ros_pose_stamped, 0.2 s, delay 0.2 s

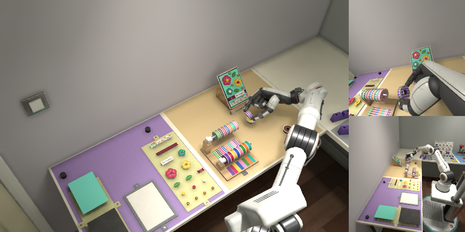R 592 -315 909, -9 82 -56, 100 9 -2, 24, tips 21 35 176, 21 96 178, 9 64 89, -14 61 80, -31 59 72. Base. Camera -205 461 2147, 58 -27 -77, -43 -90 0
pose: {position: {x: 0.5917, y: -0.3146, z: 0.9087}, orientation: {x: -0.599, y: -0.649, z: -0.310, w: 0.353}}
gripper: {position: 0.0243}
thumb: {thumb_x: 0.0214, thumb_y: 0.0345, thumb_z: 0.1764}
index: {index_x: 0.0213, index_y: 0.0964, index_z: 0.1782}
middle: {middle_x: 0.0095, middle_y: 0.0638, middle_z: 0.0891}
ring: {ring_x: -0.0142, ring_y: 0.0611, ring_z: 0.0795}
little: {little_x: -0.0310, little_y: 0.0593, little_z: 0.0719}
base: {forward: 0.0000, left: 0.0000, turn_left: 0.000}

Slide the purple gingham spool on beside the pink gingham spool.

pose: {position: {x: 0.5751, y: -0.2696, z: 0.9018}, orientation: {x: -0.534, y: -0.594, z: -0.396, w: 0.452}}
gripper: {position: 0.0090}
thumb: {thumb_x: 0.0222, thumb_y: 0.0444, thumb_z: 0.1745}
index: {index_x: 0.0225, index_y: 0.0872, index_z: 0.1763}
middle: {middle_x: 0.0095, middle_y: 0.0639, middle_z: 0.0890}
ring: {ring_x: -0.0144, ring_y: 0.0615, ring_z: 0.0792}
little: {little_x: -0.0303, little_y: 0.0593, little_z: 0.0719}
base: {forward: 0.0000, left: -0.0001, turn_left: 0.000}
